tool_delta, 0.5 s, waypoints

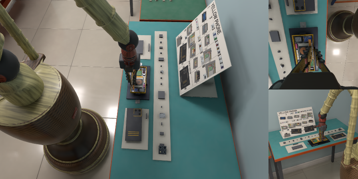R -40 787 518, 0 100 0, -100 0 7, 13. Base. Camera 835, -3 86 50, 100 3 0

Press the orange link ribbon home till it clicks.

R500501494500500500501 B500500500
